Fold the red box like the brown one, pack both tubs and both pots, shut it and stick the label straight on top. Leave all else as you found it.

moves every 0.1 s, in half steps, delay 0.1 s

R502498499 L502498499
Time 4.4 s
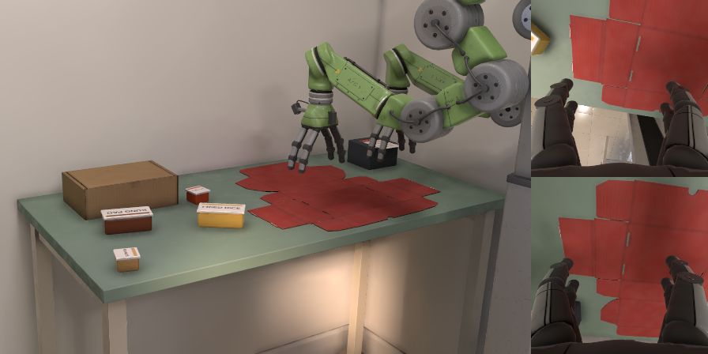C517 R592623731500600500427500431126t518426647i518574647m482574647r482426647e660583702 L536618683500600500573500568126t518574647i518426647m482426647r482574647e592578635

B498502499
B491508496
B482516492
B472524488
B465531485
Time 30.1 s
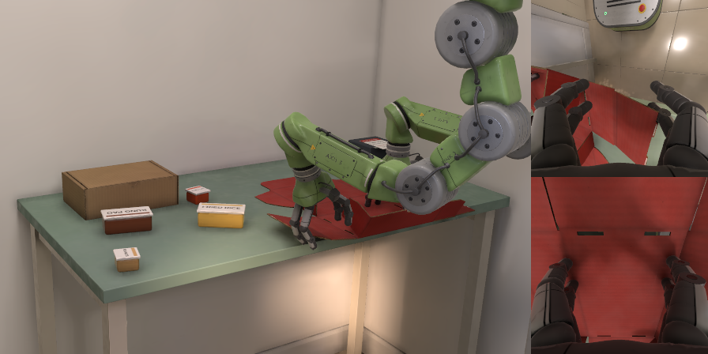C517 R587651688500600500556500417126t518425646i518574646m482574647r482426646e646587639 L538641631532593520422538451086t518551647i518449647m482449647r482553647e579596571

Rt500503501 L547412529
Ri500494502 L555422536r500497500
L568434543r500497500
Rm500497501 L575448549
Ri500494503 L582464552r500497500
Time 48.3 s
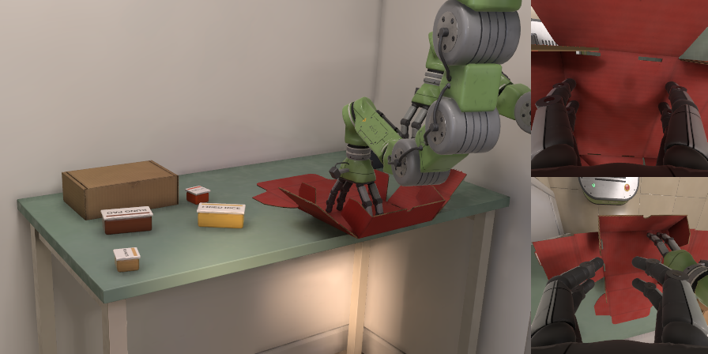C517 R599606689484598488419480445033t518472646i518521645m482523645r482457647e655572640 L560648672500600500435500576126t517573647i518430648m482428647r482571648e581593597

R455546591513502486500r500499501 L517496507500422500500i500497499
R453558586511500490500r500510500 L515498508500422500500
R451558582509500491500r500512500 L516498510500422500500r500501499
R458552567508500494500t500508498i500489497m500488497r500511498 L518500509500422500500
R470538550509500495500t500499500i500501500m500501500r500505500 L517500507500422500500
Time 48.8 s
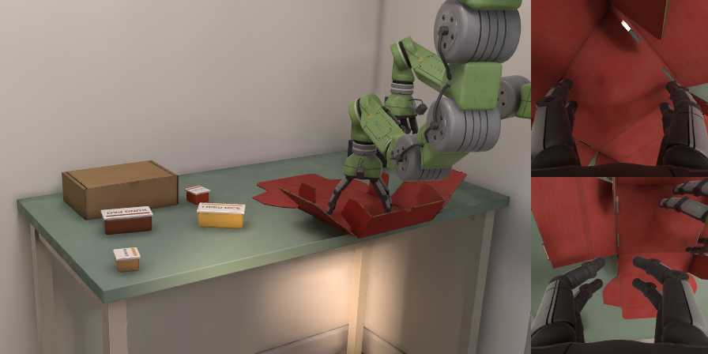C517 R589618713498600496417496444039t519472647i518527647m482528646r482467647e639568657 L564647674500600500402500518126t518574647i518426647m482426647r482574647e582590598

R484524524t500498500m500502500 L517498507500422500500
R495516507 L516498505500424500500
R501530497 L514504504500436500500
R502546499 L511514503500454500500
R502558499 L505526502500476500500
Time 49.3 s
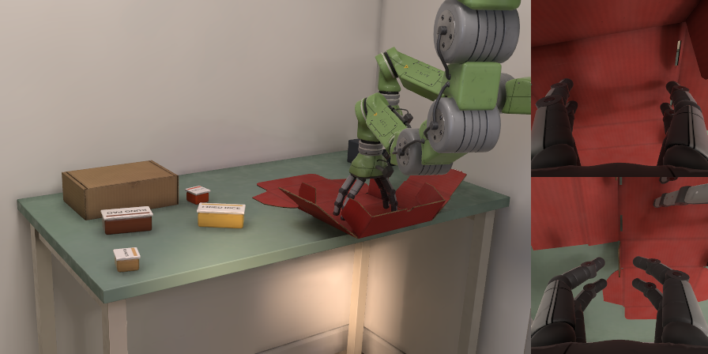C517 R584625719500600500417500444039t519472646i518527647m482527646r482472647e635569661 L568647676500600500411500454126t518574647i518426647m482426646r482574647e583588600

R500558500 L502532499
R501550497 L500528500502498499500
R499532498 L501524497
R500516500 L500524496t500498501
R498508501 Lr500498501
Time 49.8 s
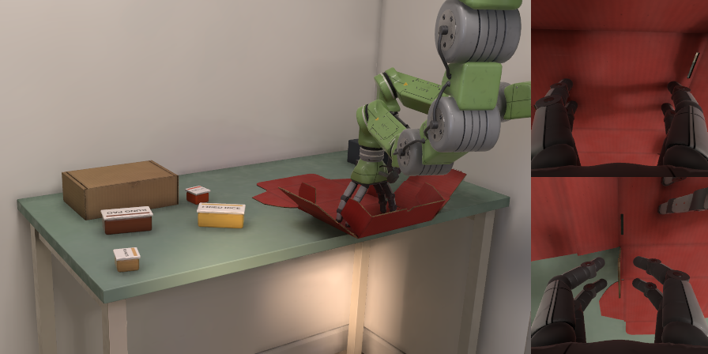C517 R585638719500600500417500444040t518472646i518528647m482528646r482472647e635574661 L569651677500600501417500444126t519576646i518425647m482426646r482575646e583588601

hold
Lt500497501i500501500
Rm500489501r500512500 Lt499496502m500500501r500497502
Rm500490501
Rm500489500r500512499
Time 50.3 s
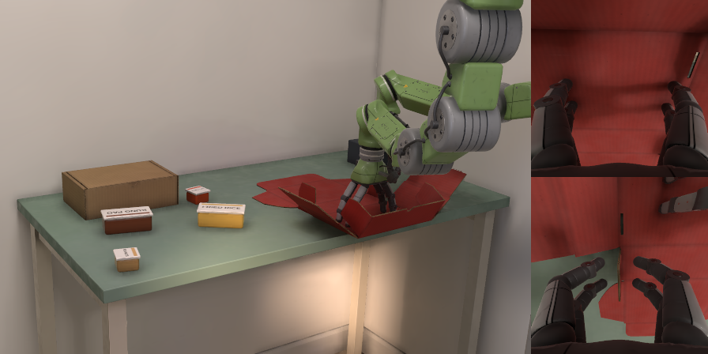C517 R584639719500600500417500444040t518472646i518528647m482526646r482474647e635574661 L569651677500600501417500444126t519576646i518425646m482426646r482576646e583588601

Rm500487498r500513498 Lt499496502r500496502
Rm500487497r500513497 Lt499495502i500502501m500501500r500496501
Rm500489498r500510498
hold
Rm500493498r500506498
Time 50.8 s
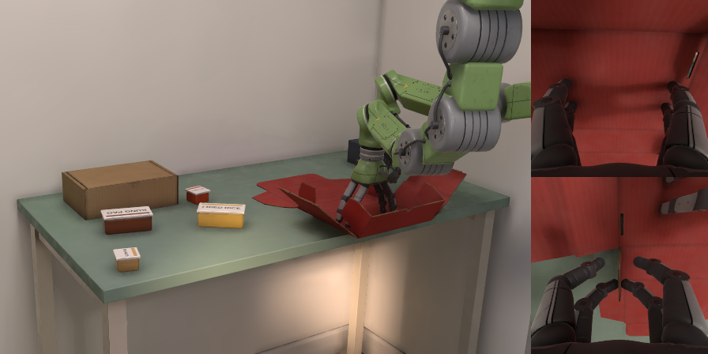C517 R584639719500600500417500444040t518472646i518528647m482509645r482492645e635574661 L569651677499600501417500444126t519575646i518425646m482425646r482575646e583588601

Rm500490497r500509497 Lt499494502m500502501
Rm500487495r500512495 Li500503502r500496502
Rm500485494r500515494
Rm500484492r500516493 Lm500503501
Rm500483491r500516492 Lt499494502
R500500500 Li500504502
R503496494 Lt499493501i500504501m500503501r500495501
R509490486 Lt499493502
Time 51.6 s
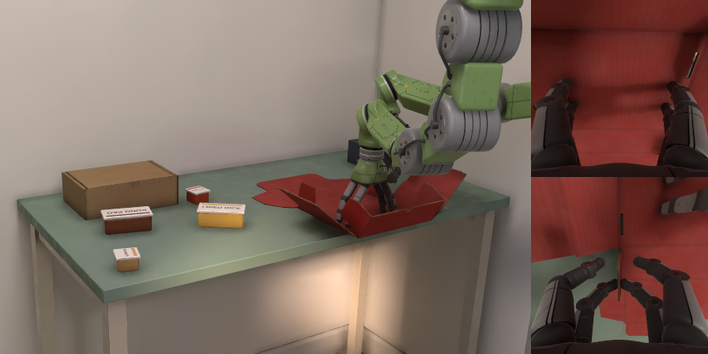C517 R585639719500600500417500444040t518472646i518528647m482507646r482493646e635574661 L569651677500600501417500444126t519575646i518425647m482425646r482575646e583588601

R516484474
R522484464 L502524495i500505502
R525488457 Lt499492503m500504502r500495503
R527494457 Lr500494503
R528502454 Li500506502
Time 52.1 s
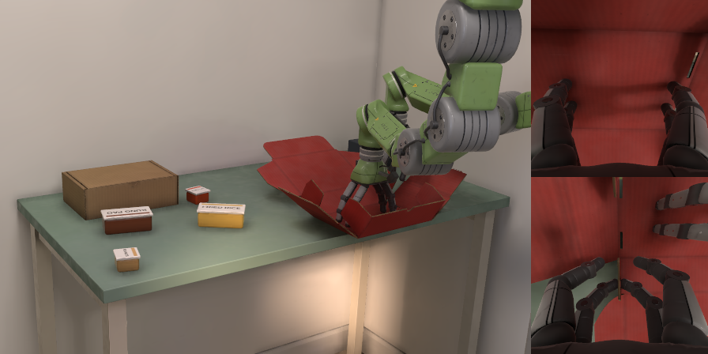C517 R589635712499600501417500444040t518472646i518528647m482506646r482493646e640578655 L569651677500600501417500444126t519575646i518425646m482425646r482575646e583588601

R527510457
R525518457 Lt498492504m500504502
R523524458 Li500506503
R522532461 Lt498491504
R519536467 Lt499491503m500505502
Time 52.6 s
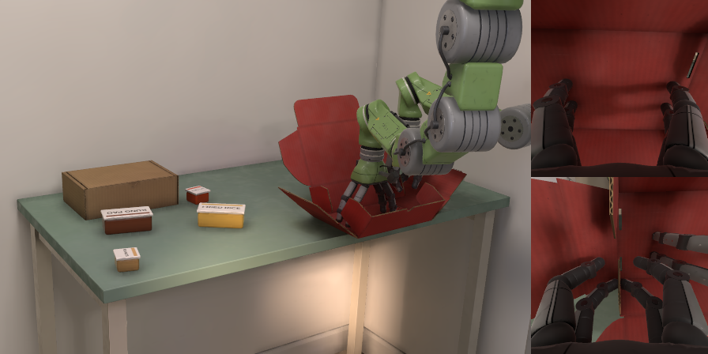C517 R596638701499600501417500444040t519472646i518528647m482506645r482493646e647583645 L569651677499600501417500444126t518575647i518425646m482425647r482574646e583588601

R514532475
R511526483 Li500506502r500494502
R506518490
Li500507502m500505501
Lt499490503
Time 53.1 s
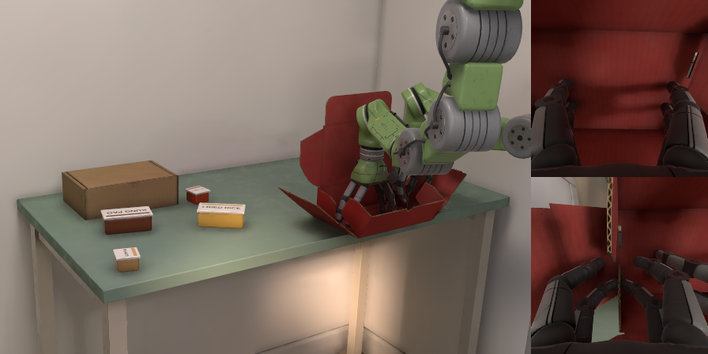C517 R598643697499600501417500444040t518472646i518528647m482506645r482492646e651587641 L569651677500600501417500444126t518575647i518425646m482425647r482574646e583588601

Lr500494503
L501520493m500505502
L500500491i500507503
L502472487r500493502
L510436477
L520408465504500500500t501503499i500499500m500499500r500501499
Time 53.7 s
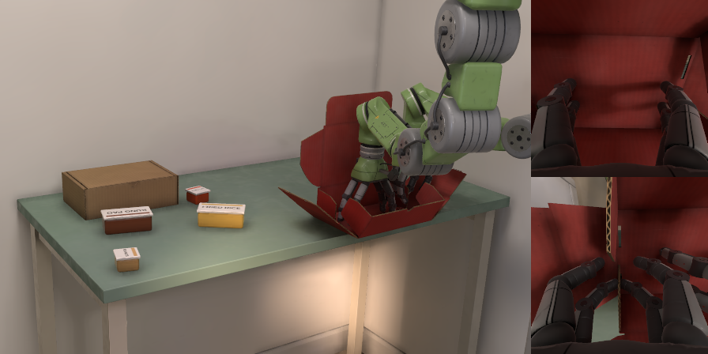C517 R598643697500600500417500444040t518472646i518528647m482506645r482492646e651587640 L569647676500600500417500444119t517566649i518431648m482430648r482569649e583588600

L534408448505500502500t501507498i500495498m500497499r500505498
L545422436505500504500t501508498m500496499r500506498
L560448425505502506500t500505498
L573472419507502505500i500498499
L582492423507500505500
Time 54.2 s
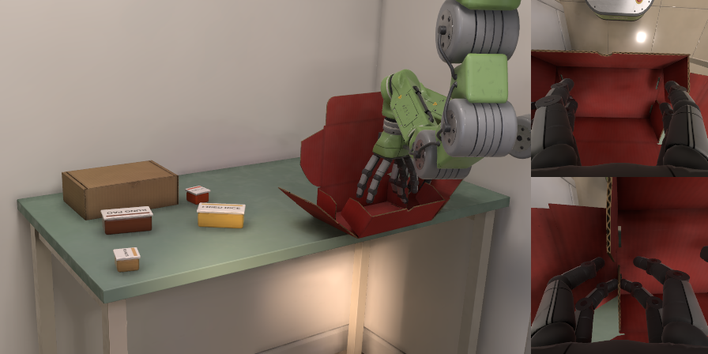C517 R598643697500600500417500444040t518472646i518528647m482506645r482492646e651587640 L580629661496600506417500444126t518573647i518427647m482426647r482573647e588585585

L585508435507500505500
L588530461506502503500
L580546485504502503500
L554560503
L525560514
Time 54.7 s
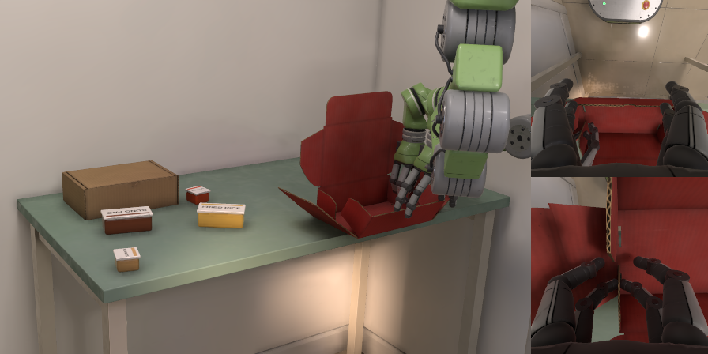C517 R598643697500600500417500444040t519472646i518528647m482506645r482492646e651587640 L600635651492599512417500445126t518574646i518426646m482426647r482574647e592589569

L499540523
L484512533
L475494538
L475486538
L478488532
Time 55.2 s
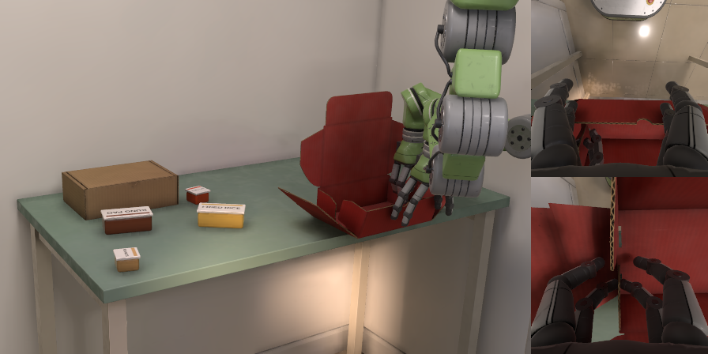C517 R598643697500600500417500444040t518472646i518528647m482506645r482492646e651587640 L598641658493599511417500445126t518574646i518426646m482426647r482574647e592591575

L485492524
L492494511
L497496504m500500499
hold
L500498500m500499499
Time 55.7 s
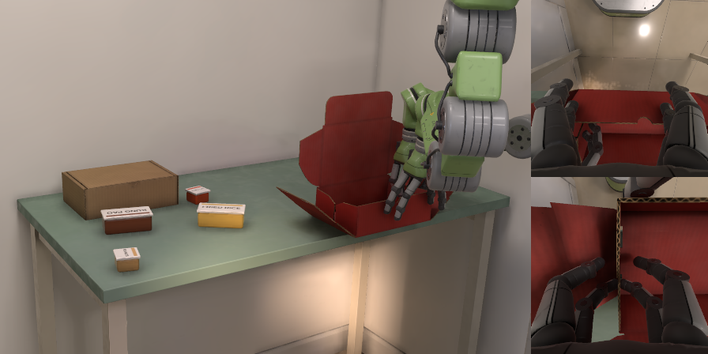C517 R598643697499600500417500444040t518472646i518528647m482506645r482492646e651587640 L596640663493599511416500445126t518574646i518426646m482427647r482574647e592590580

Rt500510500i500489500m500498499r500505498
Rt500518499m500497498r500508496
Rt500519499i500488500m500495497r500511495 Lm500498499
Rt500515498i500488498m500492496r500513493
Rt500508499i500487498m500489495r500515493
Rt500507499m500486495r500516493
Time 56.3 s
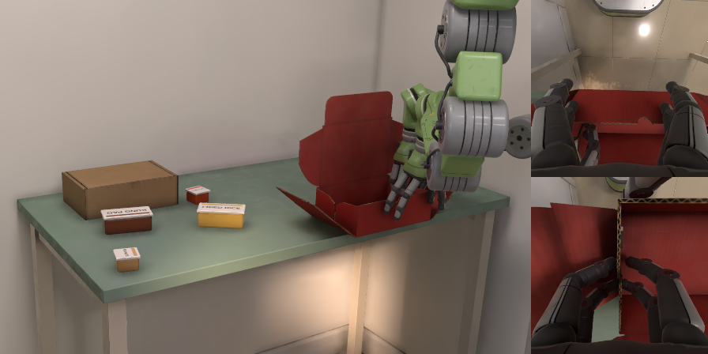C517 R598644697500600500417500444007t519492645i518515646m482508645r482493645e651587640 L596640663493599511416500445126t518574646i518426646m482427646r482574647e592590580

Rt500507499i500492498 Lm500498500
hold
Lm500498500
Rt500501497i500490495m500494497r500503498
Rt500501496i500485493m500491496r500505497
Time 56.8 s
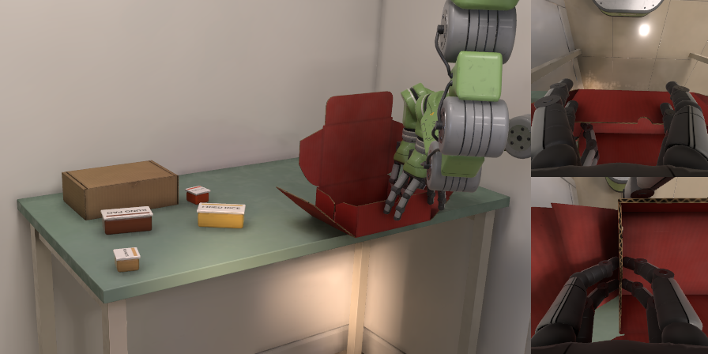C517 R598644697500600500417500444000t519495646i518510646m482508646r482494645e651587640 L596640662493599511416500445126t518574646i518426646m482426647r482574647e592590580

Rt500502494i500483491m500489494r500507496 Lm500498499
Rt500505494i500483491m500487494r500510495 Lm500498499
Rt500510495i500484491m500485493r500513494
Rt500515496i500484492m500485493r500515493 Lm500498499
Lt500498500i500501500m500500499r500499500
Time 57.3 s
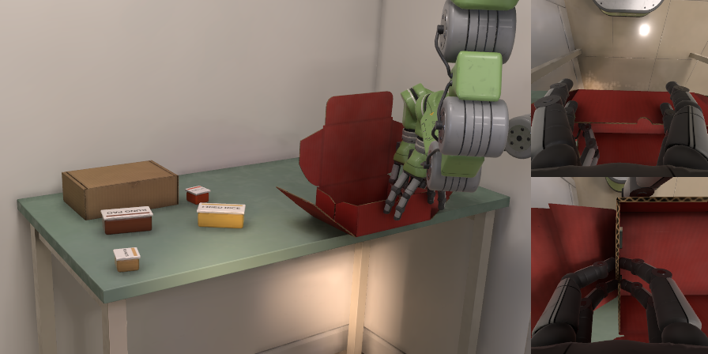C517 R598644697500600500417500444000t519491644i518505644m482506645r482492645e651587640 L596639663493599511416500445126t518574646i518426646m482426647r482574647e592590580

L496492488t500493500i500507500m500506500r500493500
Ri500497499m500497500r500506499 L488484473t500488500i500512500m500512500r500488500
Ri500495498m500496499r500509498 L465474455499500498500t500489500i500512500m500512500r500489500
Ri500492496m500494498r500512497 L436468448496500497500t500491500i500511500m500511500r500490500
R499502498i500486493m500490496r500514495 L415462445496500497500t500494500i500511500m500511500r500489500
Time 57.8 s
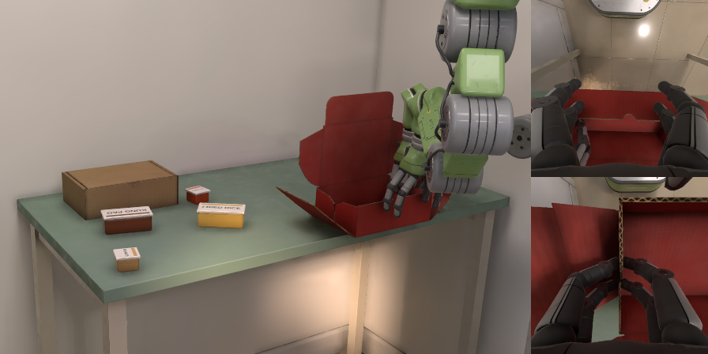C517 R598644697500600500417500444000t519496645i518510646m482507646r482493646e651587640 L591636657493599511416501445107t518561647i518439647m482438647r482562647e591589575

R499506498i500483491m500487494r500515493 L407460447495500498500t500496500i500511500m500512500r500489500
R496512497m500484493r500516492 L403462449495502496500t500495500i500511500m500511500r500490500
R495520496500502500500 L399466454497502495500t500494500i500512500m500511500r500489500e493492490
R495528494 L395470460498500492500t500492500i500512500m500512500r500489500e489494501
R495534494i500492499m500494498r500502498 L391474469502500490500t500491500i500505500m500505500r500490500e482492514
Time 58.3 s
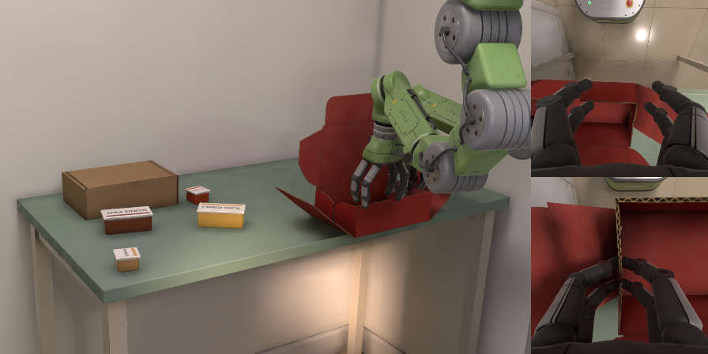C517 R597644697499600501417500445000t519495645i518508645m482508645r482494645e651588640 L567626643498600509416503446081t518552647i518455647m482454647r482546647e589586567

R495542494i500489498m500492496r500503497 L387478474502500487500t500491500i500505500m500505500r500496500e475488522
R495544494i500489499m500490495r500506496 L385482475502500487500t500491500m500503500r500497500e465486528
R495532496i500486496m500488494r500510495 L387480474502500487500t500502500r500497500
R500528496500502500500i500483493m500487494r500514494 L389482475504502486500t500491499i500518497m500519497r500481497
R502526495i500482491m500487494 L389490482506502486500t500497500i500501500m500501500r500499500
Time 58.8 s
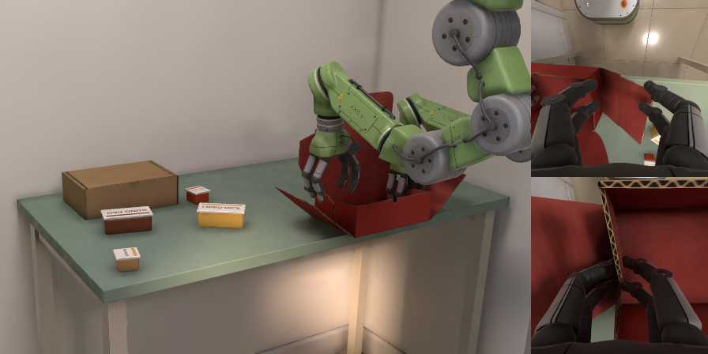C517 R596650696499600500417500445000t518496644i518510648m482505644r482491645e650589640 L538621636511599512417515446065t518543647i518462647m482462647r482538647e582583573

R503528496 L387502492506500486500t500489499i500511498m500511498r500489498
R503528496 L387514501505500484500t501500500i500492501m500492501r500509501
L393524507505500484500t500501500
L417544510505500488500
L448566509503500494500
